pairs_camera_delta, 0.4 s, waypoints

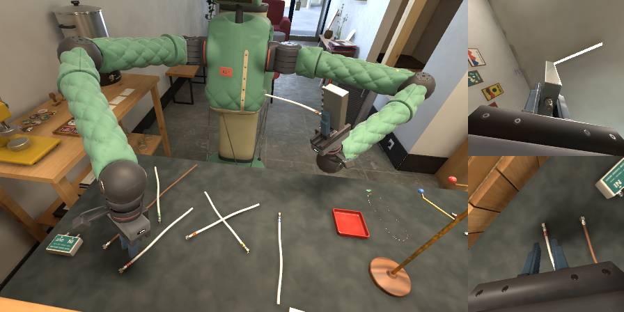R -261 230 554, -17 85 49, -77 -43 47, 22. L 255 -115 584, -31 -62 -72, 81 -57 14, 22. Camera 1407, 3 -76 -65

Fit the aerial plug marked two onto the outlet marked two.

R: position x=-17 y=+50 z=+18 rotation rx=+0.1 ry=-0.4 rz=+0.3 | L: position x=+0 y=-1 z=+0 grip=-22
